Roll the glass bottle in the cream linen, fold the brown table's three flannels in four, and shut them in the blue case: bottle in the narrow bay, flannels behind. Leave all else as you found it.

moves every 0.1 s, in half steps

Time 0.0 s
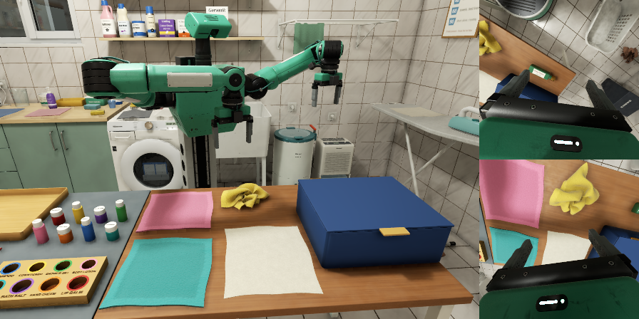C522 R491578479500600499590500543110e400521459 L588559551501600500590500543110e603511642

R498498501 L498498501500500500460
L497500497500490500500
L496502493500474500500
L497502489500464500500
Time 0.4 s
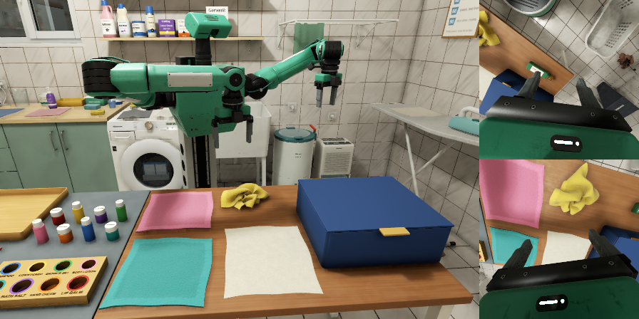C522 R491578479500600499590500543110e400521459 L588560549500600500584500554070e602509641

L497502489500462500500
L497502489500462500500
L497504489501462498500
L497504489501464498500
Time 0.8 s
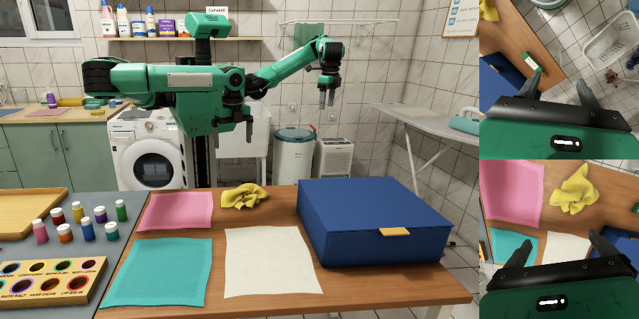C522 R491578479500600499590500543110e400521459 L588561546501600500565499576070e601504639

L495504486498464499500
L497504489500462500500
L497504489500462500500
L495504486500462500500
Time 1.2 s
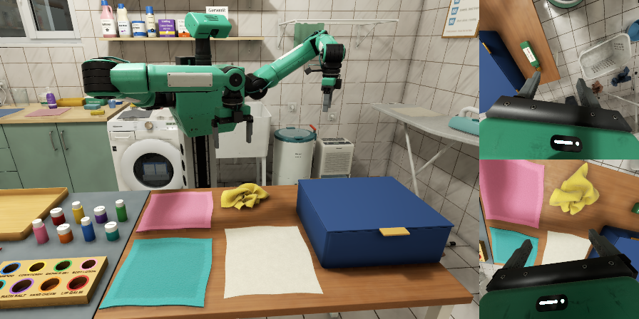C522 R491578479500600499590500543110e400521459 L588562543500600500540500592070e599499635

L497504489498464499500
L497504489498464499500
L497506489500462500500
L497506489500462500500
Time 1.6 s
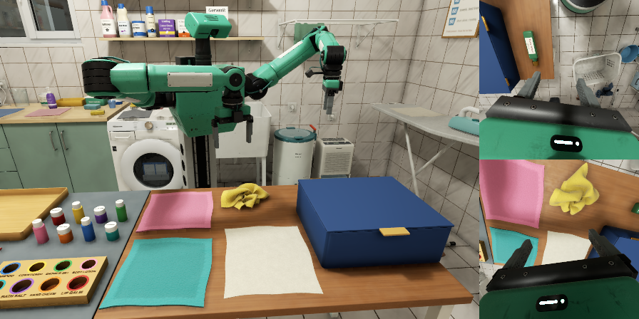C522 R491578479500600499590500543110e400521460 L588564540500600500512500599070e597494632

L495504486500464500500
L495504486500462500500
L497506489500462500500
L497506489500462500500
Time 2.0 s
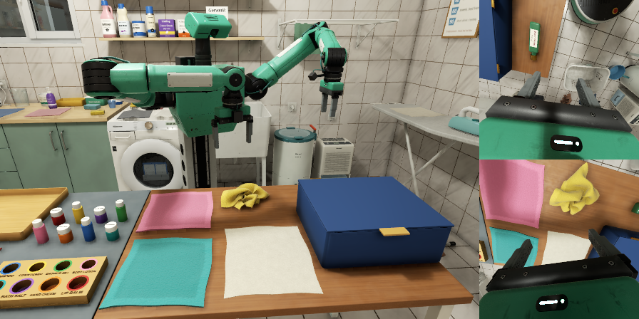C522 R491578479500600499590500543110e400521460 L587566537500600500483499599070e595490628

L497506489500462500500
L497506489499464498500
L497506489499464498500
L497506489500462500500
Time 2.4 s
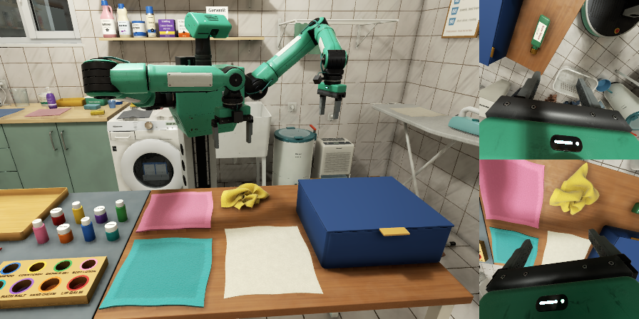C522 R491578479500600499590500543110e400521460 L587568535500600500456500590070e593486624

L497506487500462500500
L497508487500462500500
L495508488500462500500e504500478
L495508488500462500500e509508482
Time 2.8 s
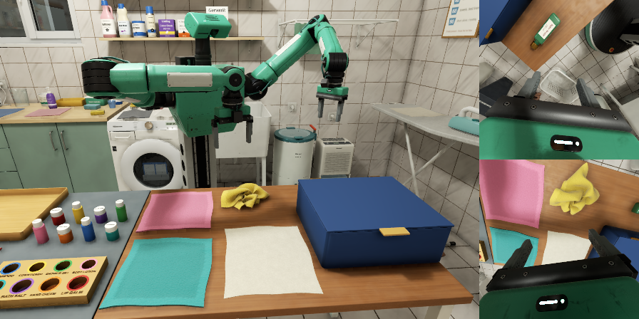C522 R491578479500600499590500543110e400521460 L587570531500600501431499572070e592483619

L497508489498464499500e502500478
L497510489500464500500e504502478
L497510489500462500500e510510480
L497510487500464500500e508506479
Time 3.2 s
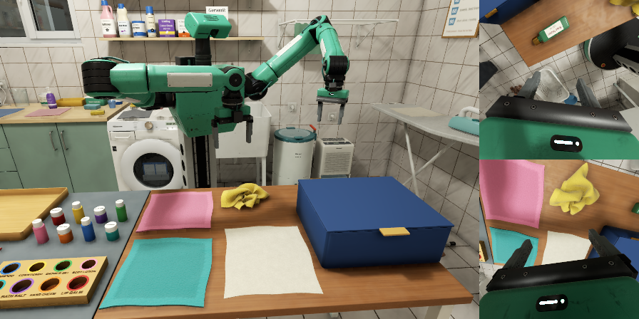C522 R491578479500600499590500543110e400521460 L587572529499600501413499550070e593485615

L497508487499464498500e512512480
L497508489499462498500e511512482
L497510489500462500500
L497510489500464500500e502502476
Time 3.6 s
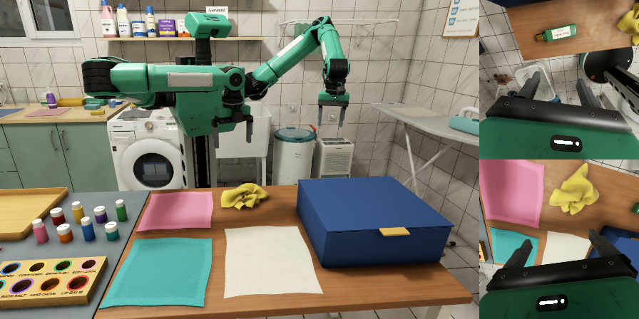C522 R491578479500600499590500543110e400521459 L587575525500600500403500523070e594485612

L495510488500464500500e511514482
L497510489500462500500e504508478
L499512489500462500500e500502475
L497510487500462500500e510512480
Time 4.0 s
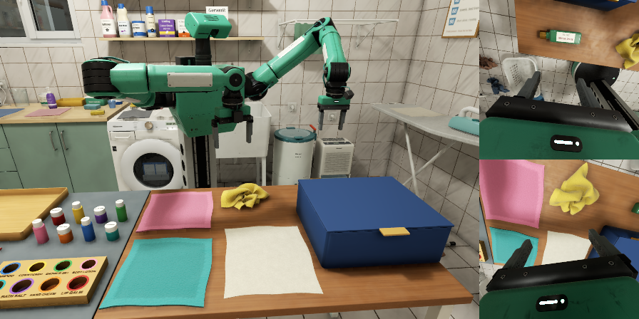C522 R491578479500600499590500543110e400521460 L587578523500600501400500494070e595487608

L495510486498464499500e508510479
R498500501 L497512489498464499500e508512479
L497512489500462500500e512516480
L497512489500462500500e504510476
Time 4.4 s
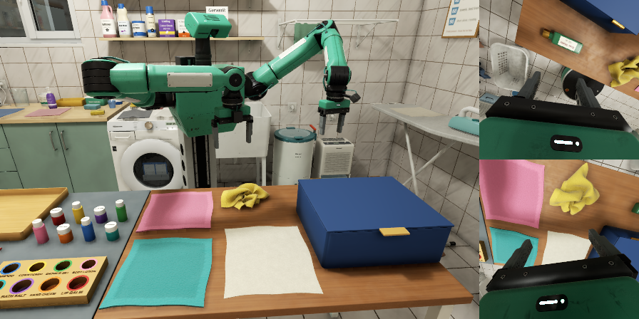C522 R491578479500600499590500543110e400521459 L587581519499600500406499465070e597490605

L497512489501462498500e500504475
L495510488501464498500e508514479
L495512488500464500500e508514479
L499512489500462500500e500504477
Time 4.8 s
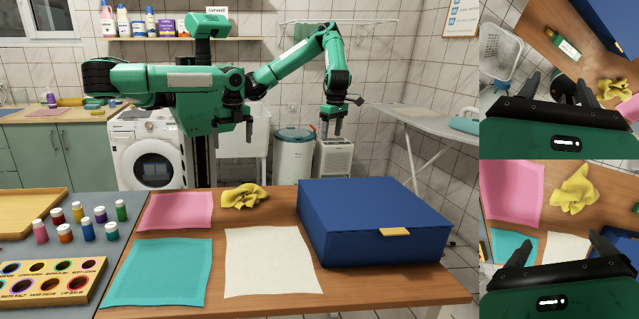C522 R491578479500600499590500543110e400521460 L586584517500600500420500440070e598492601

L497512487500462500500e506512479
L495514486500462500500e510516480
L497514489500462500500e502506478
L497512489498464499500e501508480
